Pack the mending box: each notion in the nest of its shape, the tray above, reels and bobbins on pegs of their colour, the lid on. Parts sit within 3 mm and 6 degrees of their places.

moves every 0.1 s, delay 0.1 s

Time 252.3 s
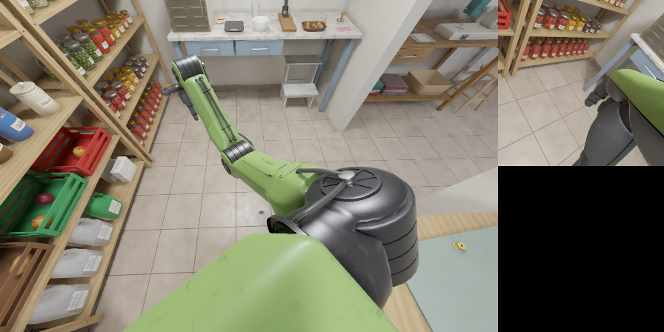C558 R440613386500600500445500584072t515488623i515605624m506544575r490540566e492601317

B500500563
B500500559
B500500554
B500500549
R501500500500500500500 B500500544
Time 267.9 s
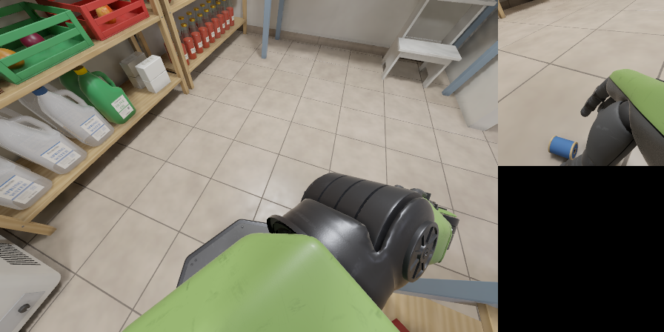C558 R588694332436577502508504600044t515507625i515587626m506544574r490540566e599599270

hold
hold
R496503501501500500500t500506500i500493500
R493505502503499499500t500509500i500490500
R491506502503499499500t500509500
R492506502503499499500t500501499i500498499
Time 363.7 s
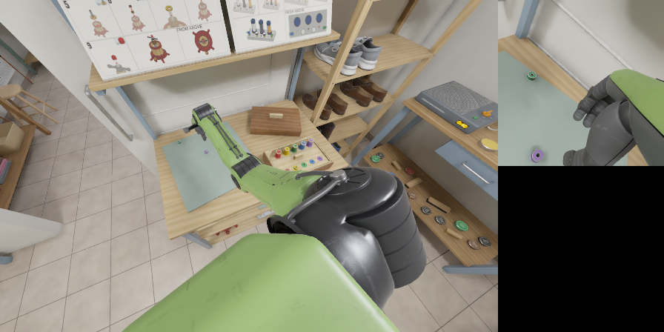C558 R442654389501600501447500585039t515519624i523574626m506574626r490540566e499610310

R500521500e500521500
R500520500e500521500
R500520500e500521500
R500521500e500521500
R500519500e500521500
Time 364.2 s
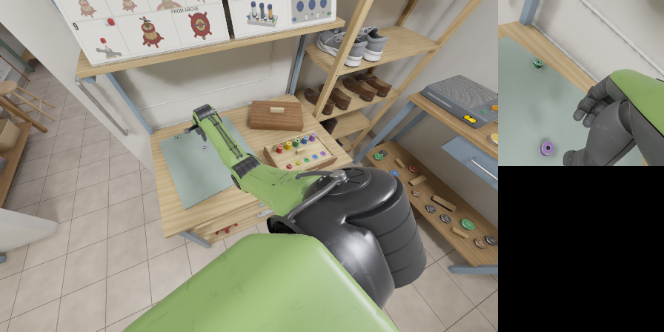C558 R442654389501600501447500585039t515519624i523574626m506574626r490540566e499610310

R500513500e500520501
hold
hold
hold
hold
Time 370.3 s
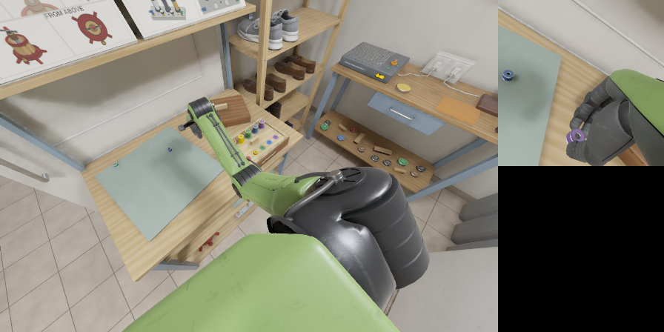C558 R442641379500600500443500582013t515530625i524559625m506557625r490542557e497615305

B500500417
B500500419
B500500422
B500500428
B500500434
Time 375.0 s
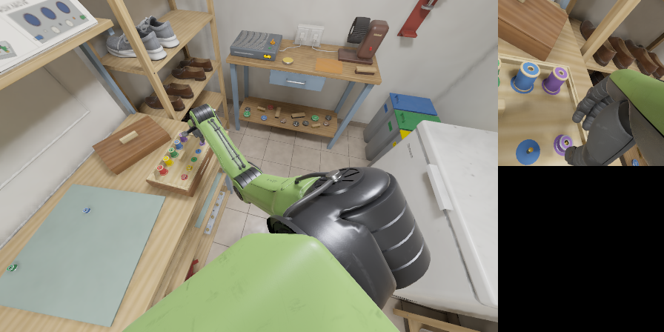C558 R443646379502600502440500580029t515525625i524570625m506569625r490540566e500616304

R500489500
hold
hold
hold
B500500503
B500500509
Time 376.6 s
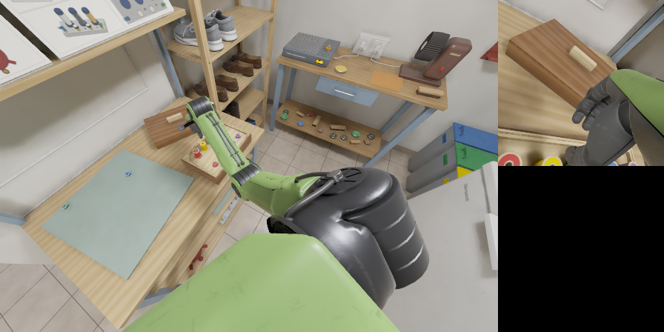C558 R442640379502600501440500580029t515525624i524569625m506569625r490540566e501615305

B500500576
B500500580
R499500500 B500500583
B500500586
B500500587
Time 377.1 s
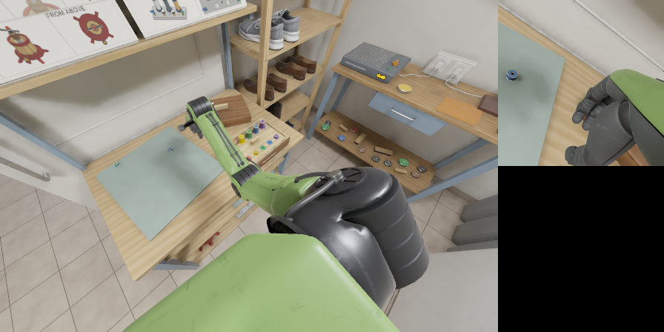C558 R442640379502600501440500580029t515525624i524569625m506569625r490540566e501615305

B500500587
B500500588
B500500588
B500500587
B500500586
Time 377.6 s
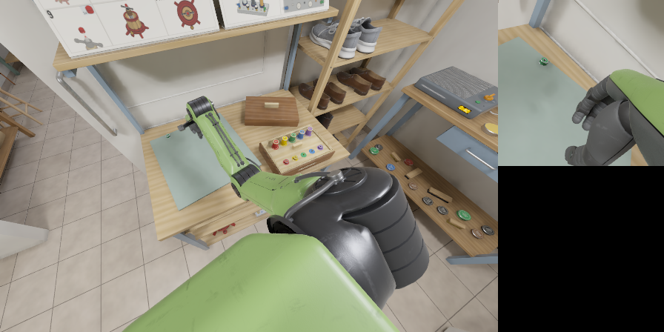C558 R442640379502600501440500580029t515525624i524569625m506569625r490540566e501615305

B500500583
B500500580
B500500577
B500500573
B500500568
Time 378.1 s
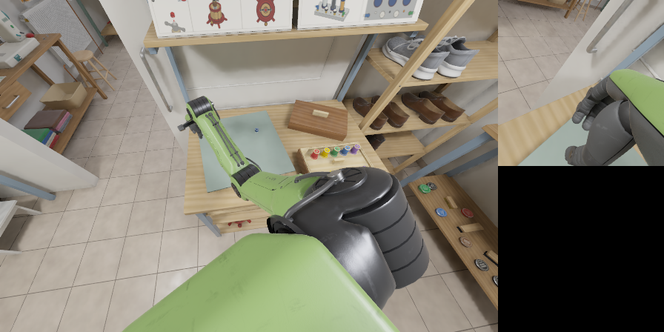C558 R442640379502600501440500580029t515525624i524569625m506569625r490540566e501615305

B500500563
B500500557
R501500500 B500500551
B500500545
B500500539
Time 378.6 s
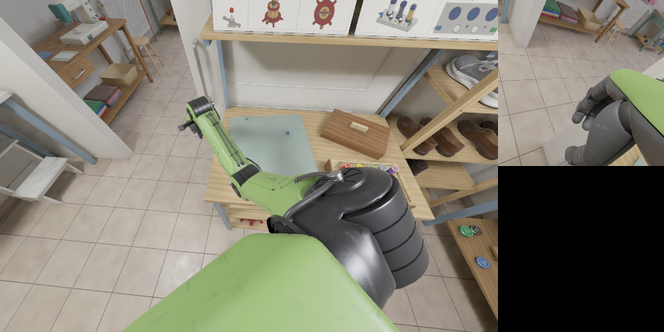C558 R442640379502600501440500580029t515525624i524569625m506569625r490540566e500615305

B500500533
B500500525
R501499500 B500500517
B500500510
R501500500
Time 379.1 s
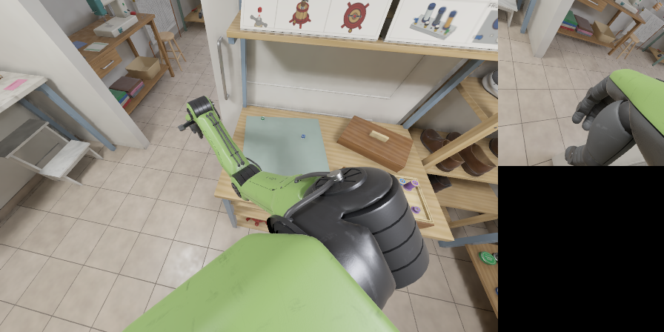C558 R443640379503600502440500580029t515525624i524569625m506569625r490540566e499615305

hold
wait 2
R500501500
R500506500e500506500
R500514500e500514500
R500522500e500521500
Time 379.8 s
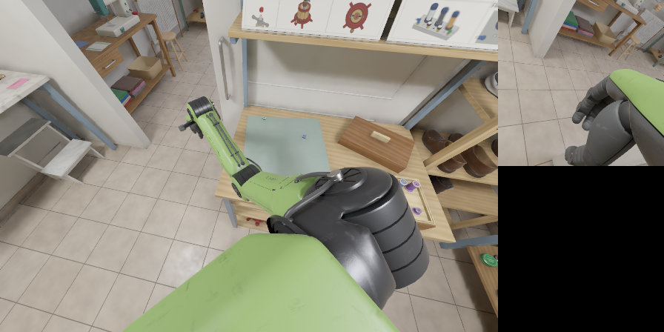C558 R442640379502600502440500580029t515525624i524569625m506569625r490540566e499615305

R500527500e501523499
R500526500e501523499
R500523500e500522499
R499520500e499521500
R499520500e500521500
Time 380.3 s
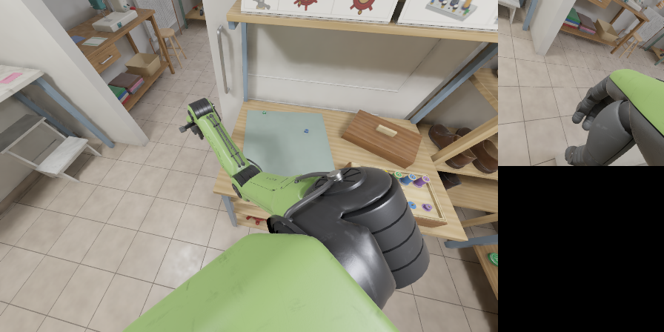C558 R443642379503600501440500580029t515525624i524569625m506569625r490540566e499616305

R499520500e500521500
R500521500e500522500
R500517499e499521501
R500510500e499516501
R500503500
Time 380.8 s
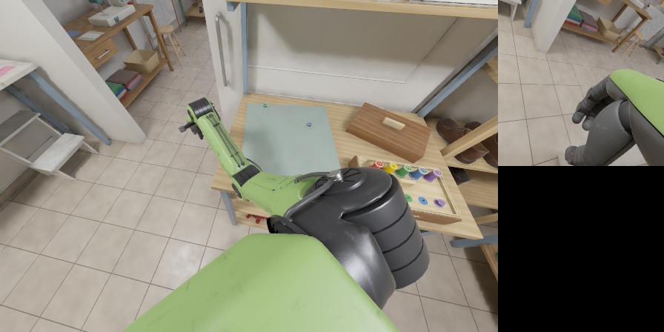C558 R442641379502600501440500580029t515525624i524569625m506569625r490540566e499615305

hold
hold
hold
hold
R509498506500503500500t500495500i500505500m500505500
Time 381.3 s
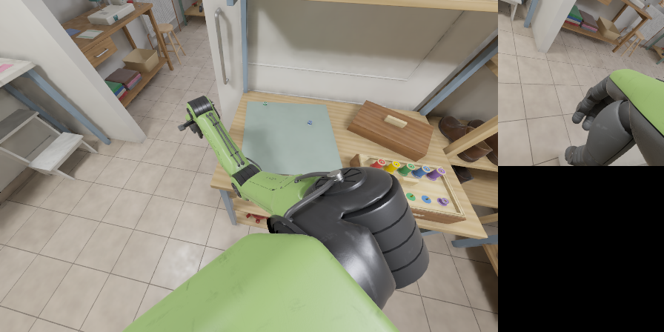C558 R442640379502600501440500580029t515525624i524569625m506569625r490540566e499615305

R518495513500507500500
R528492519500510500500
R533490522500513500500t500498500
R539488526500515500500
R543487529500517500500
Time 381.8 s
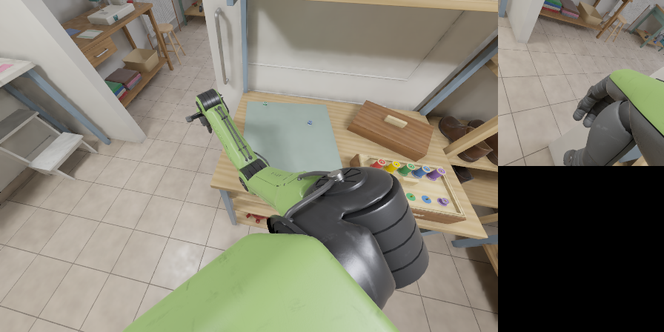C558 R455636387503600501454500589039t515520624i524574625m506574625r490540566e504614309

R545487530500518500500
R546487530500517500500
R546487531501517500500
R546486531500517500500
R546487530500517500500
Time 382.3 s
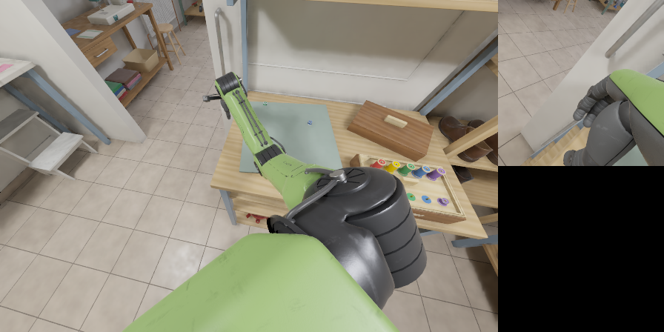C558 R478629403503600501484500599039t515520624i524574625m506574625r490540566e516609320

R546486530500517500500
R546487530500516500500
R545486530500514499500
R545487530500512499500
R544487529499511499500
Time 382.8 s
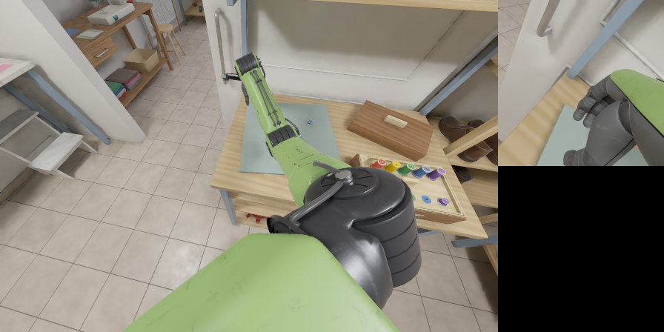C558 R501622419503600499513501599039t515520624i524574625m506574625r490540566e525599330

R542488527500510500500
R539488525501508500500
R534490521502506500500
R528491516502505501500
R516495509
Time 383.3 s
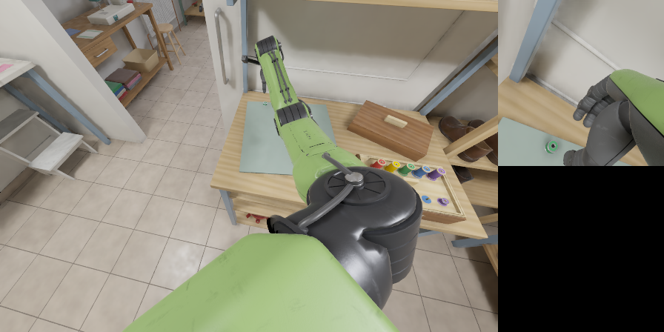C558 R521617432502600499527501596039t515520624i524574625m506574625r490540566e530585338

R506498503
hold
hold
R495507500500499500500
R491515501500498501500
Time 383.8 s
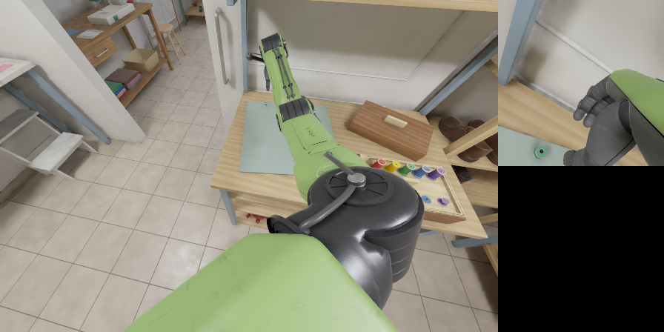C558 R524616433502600499529500596039t515520624i524574625m506574625r490540566e531582339

R492525501
R497530501501499500500
R499532500
R500530500500499500500
R499527500
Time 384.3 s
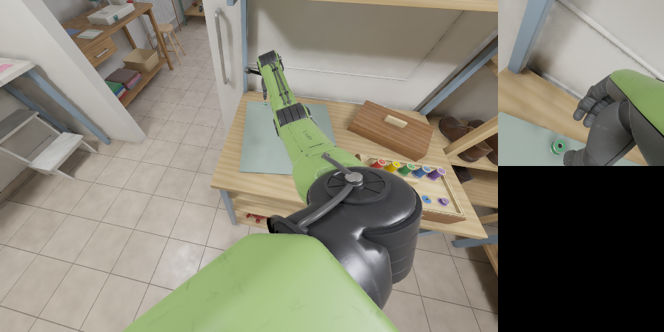C558 R521630434501600500526500596039t515520624i524574625m506574625r490540566e530585337

R499523500500499501500
R500517500
R501512500
R500509500
R500507500
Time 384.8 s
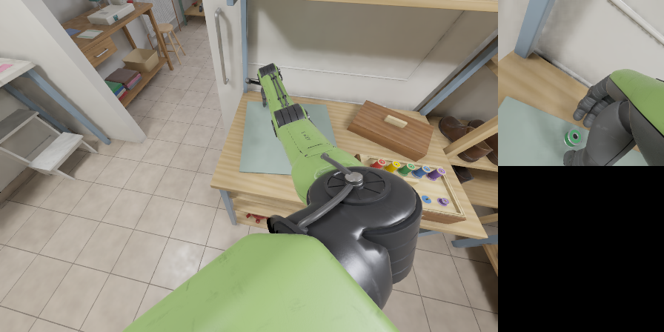C558 R521640434500600500525500597039t515520624i524574625m506574625r490540566e528586337

R499504500
hold
R500500499500500500500
hold
R500501500
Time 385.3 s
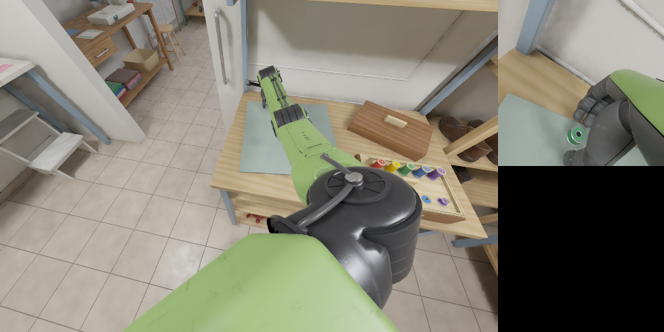C558 R521641434500600500525500597039t515520624i524574625m506574625r490540566e528586337

hold
hold
Rt500505500i500496500m500496500
Ri500495500m500495500
Rt500506500i500495500m500495500
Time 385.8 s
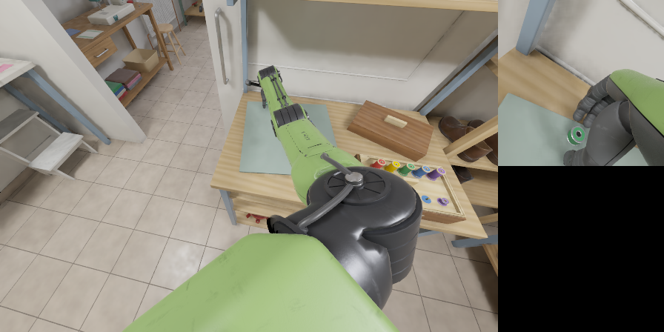C558 R521641434500600500525500597036t515521625i524572625m506572625r490540566e528586337

Rt500505500i500495500m500495500
Rt500505500i500495500m500495500
Rt500505500i500495500m500495500
Rt500506500i500495500m500495500
Rt500506500i500495500m500495500
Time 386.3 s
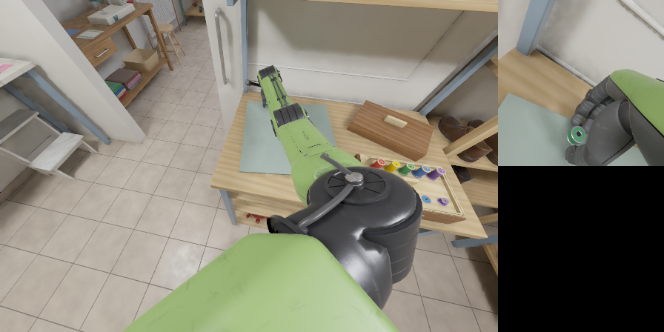C558 R521641434500600500525500597023t515526625i524564625m506564625r490540566e528585338

Rt500507500i500495500m500495500
Rt500507499i500494500m500495500
Ri500494500m500495500
Rt501506498i500498499m500498499
Rt501510497i499497498m500497498r500500498
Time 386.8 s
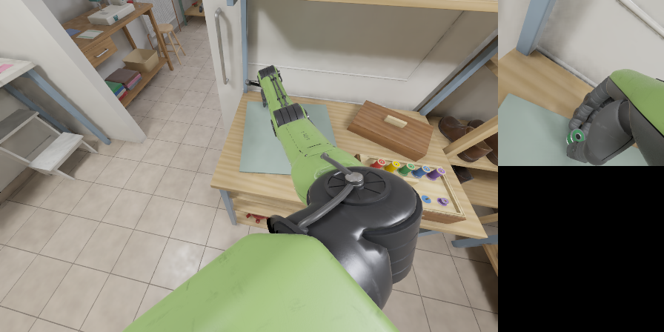C558 R521641434500600500525500597014t514530625i524558626m506558626r490540566e528585338

Rt501511497r500500497
Rm500496498
Ri499496499r500500497
Rr500500497
hold
Rr500500497
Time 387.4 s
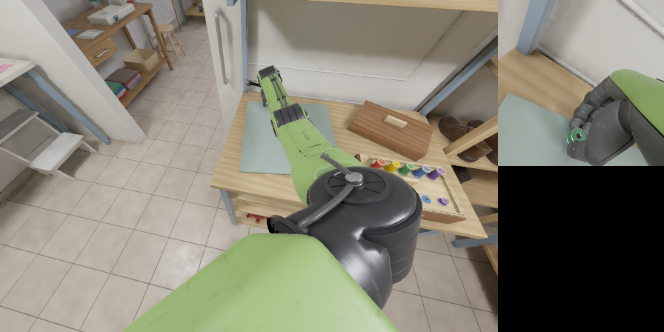C558 R521641434500600500525500597013t515531625i524559625m507559625r490541562e528586338

R500500500
R500496500e501497499
R500489500r500501498e500489500
R500480500e500481500
R500474500e501479500
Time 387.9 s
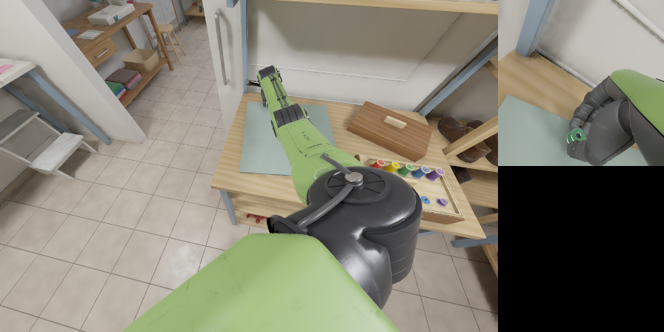C558 R521641433500600500525500597013t515531625i524559626m507559625r490541558e528586337

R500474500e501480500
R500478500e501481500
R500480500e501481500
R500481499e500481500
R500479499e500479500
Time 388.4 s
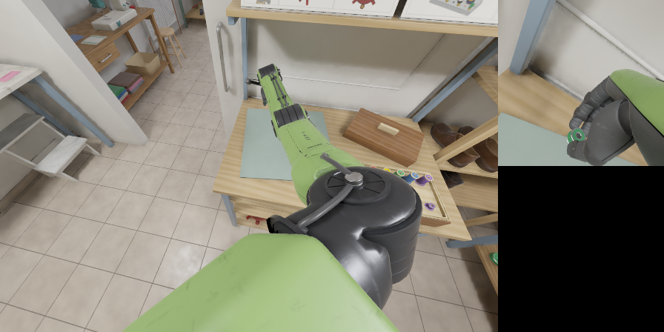C558 R521640434500600500525500597013t515531625i524559626m507559625r490542557e528586337

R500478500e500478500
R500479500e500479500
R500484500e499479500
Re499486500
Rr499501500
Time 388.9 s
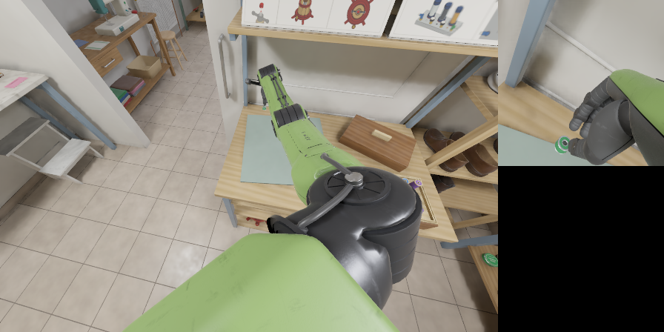C558 R521640434500600500525500597003t515537623i523556625m506556624r490542557e528586337

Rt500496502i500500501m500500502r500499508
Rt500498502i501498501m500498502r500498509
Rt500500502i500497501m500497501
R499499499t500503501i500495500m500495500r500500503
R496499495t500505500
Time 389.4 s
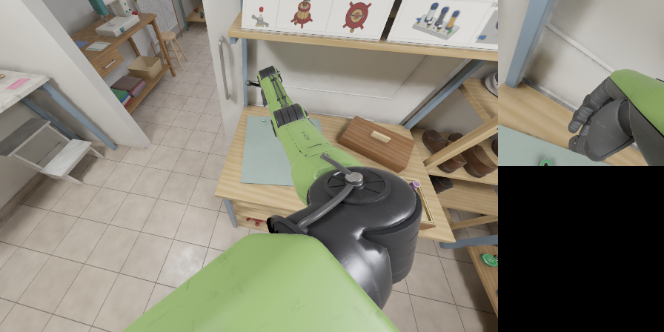C558 R521641434500600500525500597001t515538624i524554626m506554626r490540566e528586337

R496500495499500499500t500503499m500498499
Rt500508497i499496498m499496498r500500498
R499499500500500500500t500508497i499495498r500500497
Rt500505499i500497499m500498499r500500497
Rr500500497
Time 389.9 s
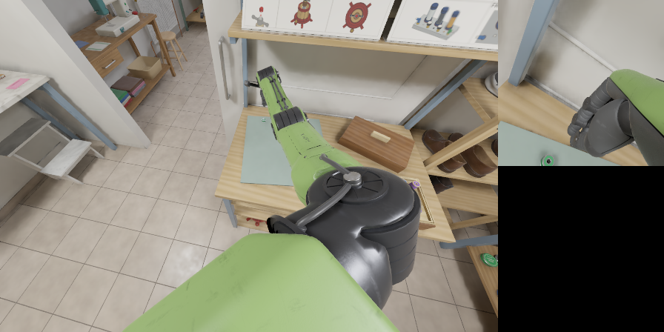C558 R520641432501600499525501597000t515542624i523550625m506550625r490540565e528588336

Rr500500497
R502497498500501500500t500500499i500502500m500503500r500500499
R505494495500503499500t500489500i501512501m500513501r500500502
R508492492500504499500t500480500i500520501m501518501r500500504
R508491490501504498500t500480500i501520500m500520500r500500504
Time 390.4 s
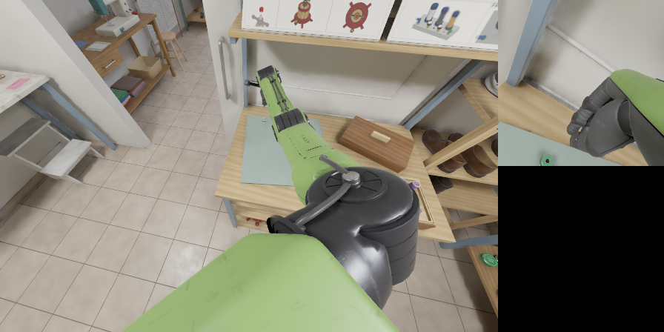C558 R521640431501600499527500596000t515540624i524553625m506554625r490540562e530589335

R506493492i499514499
Rt500494500
R500499500
hold
hold
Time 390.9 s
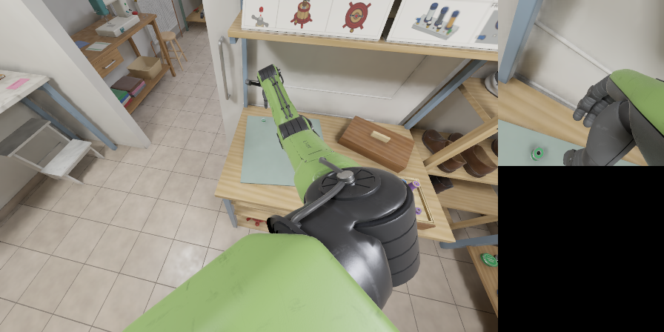C558 R523637429503600500530499595039t515520624i524574625m506574625r490540566e533594333

hold
R500501499
R500507500e500507500
R500516500e500516500
R500523500e499521500
R500526500e499521500
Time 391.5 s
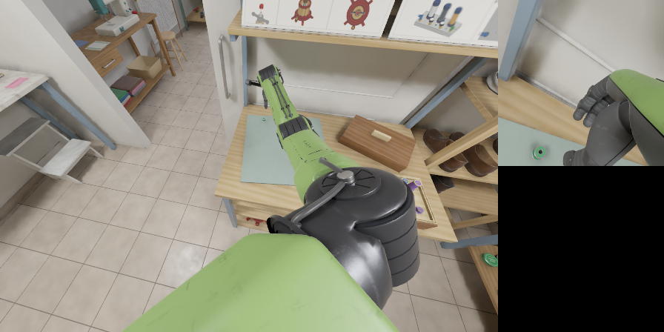C558 R523638429503600500530499595040t515519624i524574625m506574625r490540566e533593333

R499524500e499520500
R499520500e500520500
R499514500e500520501
R500506500e501512501
hold
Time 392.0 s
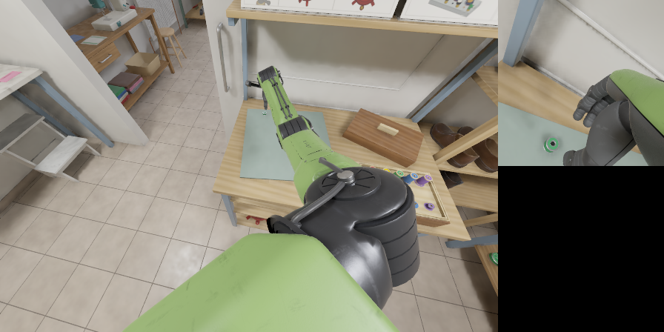C558 R523638429502600500530499595040t515519624i524574625m506574625r490540566e533594333

hold
hold
hold
R496509501500499501500
R492517502500498501500
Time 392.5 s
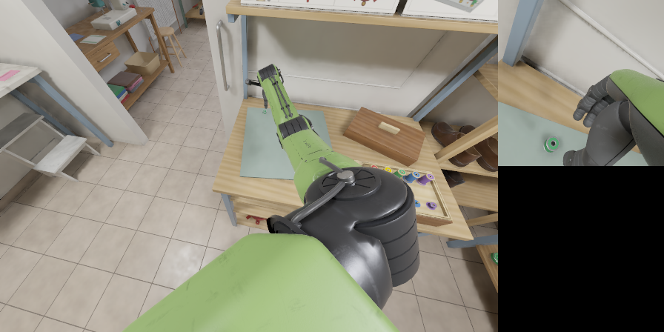C558 R523637429503600500530499595040t515519624i524574625m506574625r490540566e533593333

R493522502500497501500
R497522501500498501500
R499520500
R500516500
R500512500500500501500
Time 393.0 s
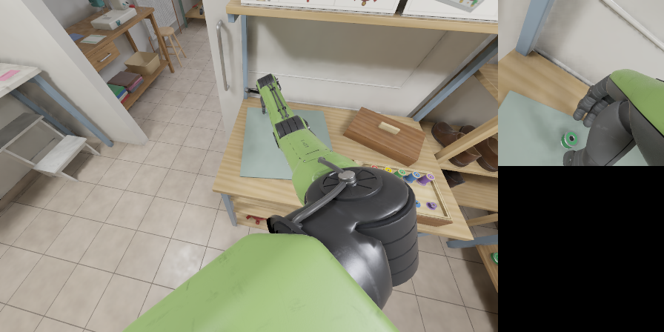C558 R521648429501600500527500596040t515519624i524574625m506574625r490540566e530593333

R500508500
R500504500
hold
hold
hold
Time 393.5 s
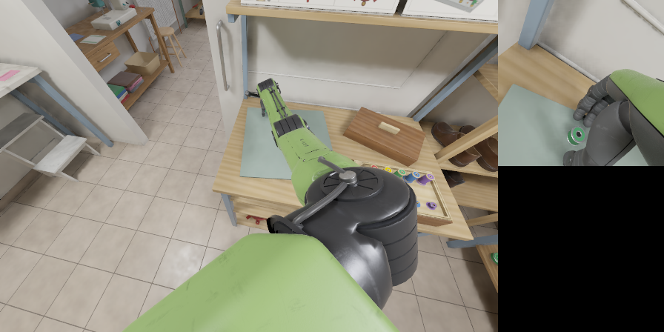C558 R521651430500600500527500596040t515519624i524574625m506574625r490540566e529592334

hold
Rt500506500i500496500m500495500
hold
Ri500496500
Rt500505500i500496500m500495500
Rt500505500i500496500m500495500
Rt500505499i500496500
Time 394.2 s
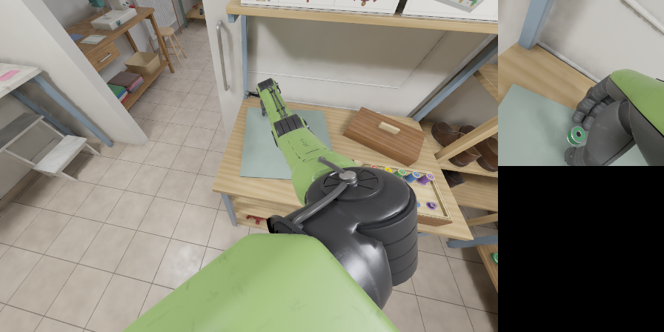C558 R521651430500600500527500596029t515524625i524569625m506567625r490540566e529592334

Rt500506499i500496500m500495500
Rt500506499i500496500m500495500
R500501500t500504500i500496500m500495500
Rt500503500i500496500m500495500
Rt500503500i500496500m500495500
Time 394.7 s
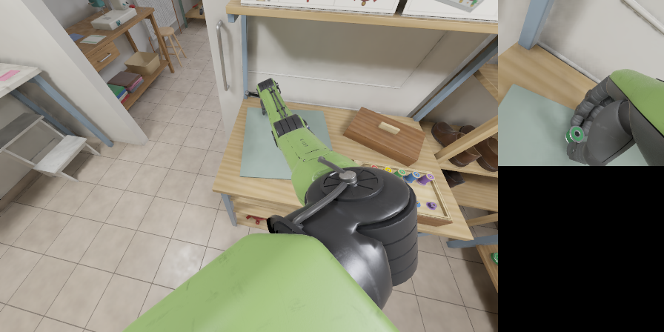C558 R521651430500600500527500596016t515530624i524563625m506560625r490540566e529592334

Rt500499500i500495500m500495500
Rt500503499i499499499m500499499
Rt501508498i499498499m500498498r500500497
Ri499500499m500500499
Ri500498499m500498499r500500497
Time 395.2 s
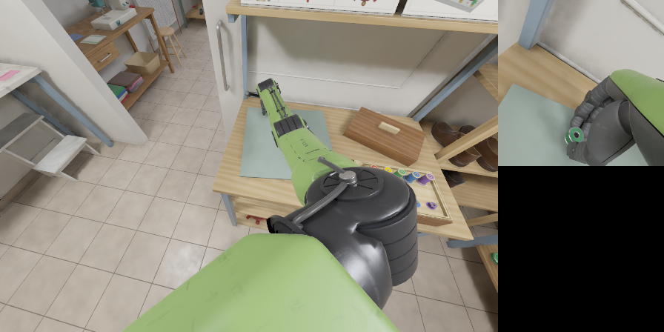C558 R521651430500600500527500596013t515531624i524561625m507557625r490540565e529592334

Ri500497499r500500497
Rr500500497
Rr500500497
R500499500
R500492500r500501498e501493499
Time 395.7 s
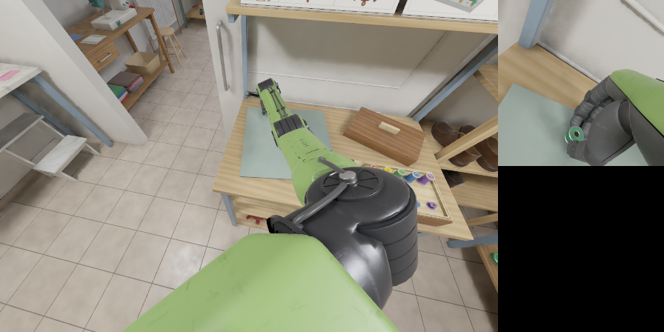C558 R521651430500600500527500596013t515532624i524561625m507558625r490540560e529592334

R500483500e501484499
R500474500e501478500
R500473499r500501499e501479499
R500474500e501479500
R500480500e500479500
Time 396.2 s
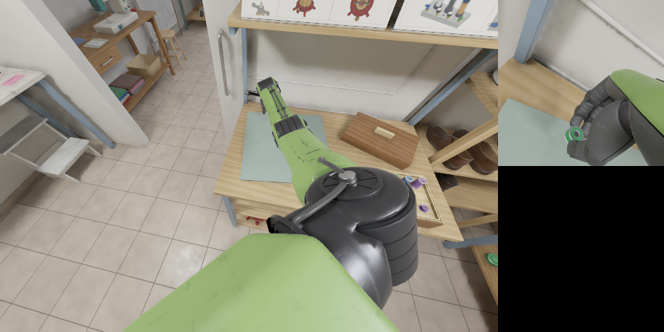C558 R521650430500600500527500596013t515532624i524561625m507558625r490542558e530594334

R500488500500499500500e499481500
hold
hold
hold
hold
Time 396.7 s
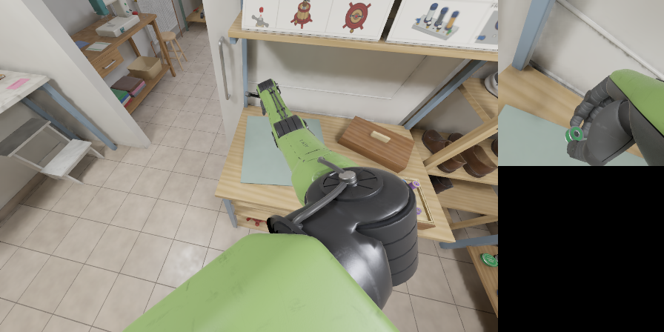C558 R521651429500600500526500596013t515532624i524561625m507558625r490542558e529593334

hold
R495498494499500500500
R489497488498499499500
R483497480498498499500
R481496474498498499500
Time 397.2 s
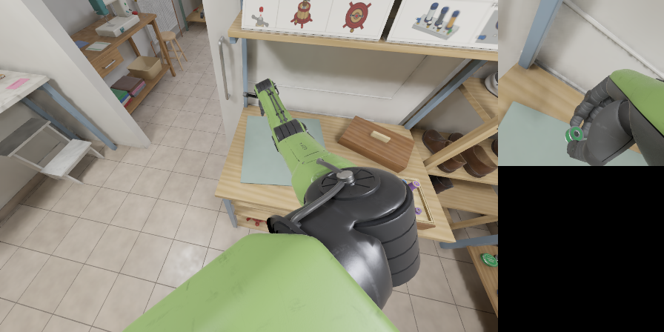C558 R518651426501600498526501597013t515532624i524561625m507558625r490542558e530595332

R477495468499497499500
R473493463500495500500
R470492459501493500500
R467492456501491501500
R465492454501489501500
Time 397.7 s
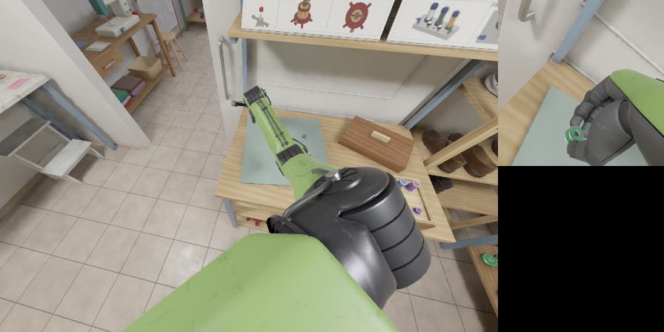C558 R503647405502600499515500599013t515532624i524561625m507558625r490542558e534613317

R465492454501486500500
R464492454500484500500
R464493455499484500500
R466493457499484500500
R468494461499485500500
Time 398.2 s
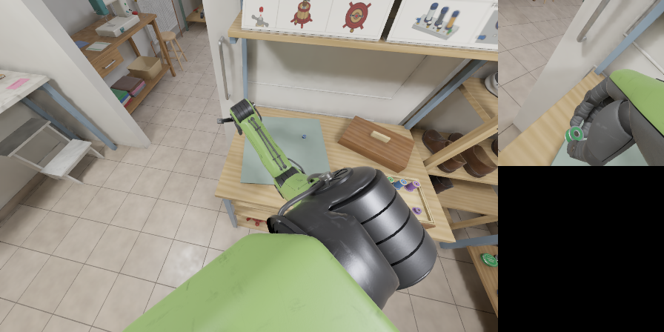C558 R488643384502600501492499600013t515532624i524561625m507558625r490542558e533621307

R472494466499487501500
R477495471499489501500
R486497483499493500500
hold
hold
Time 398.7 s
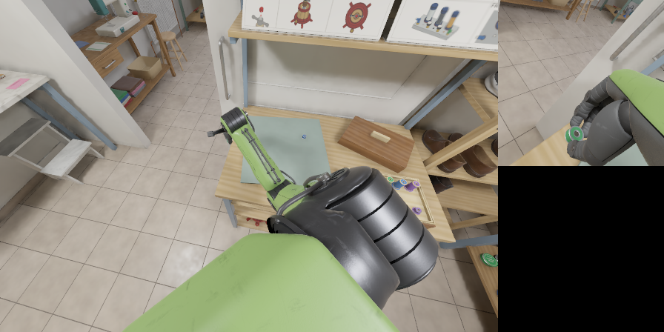C558 R478640371501600500473500596013t515532624i524561625m507558625r490542558e527626298

hold
R499500499
hold
B500500498
B500500493
